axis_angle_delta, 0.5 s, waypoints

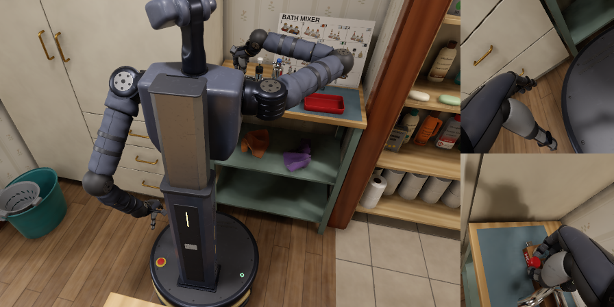R 482 -82 979, 4 -1 -100, 76 65 3, 7, tips 14 30 124, 15 62 125, 7 44 67, -10 40 60, -21 40 54. L 68 242 409, 0 0 -100, -100 0 0, 96, tips 15 12 123, 21 -106 124, 4 -106 125, -13 -107 122, -28 -104 102. Base. Camera -770 -228 1673, 72 10 -68, 16 -99 1

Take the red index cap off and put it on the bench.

right position: -1.0 0.0 -8.9; rotation: 0.13 0.97 0.20 0.2; gripper: 0.0; thumb: 0.1 1.3 -0.3; index: 0.2 -1.3 -0.4; middle: 0.0 0.1 -0.2; ring: 0.0 0.1 -0.3; little: 0.0 0.1 -0.2
left position: 0.0 0.0 0.0
base: 0.0 0.0 0.0
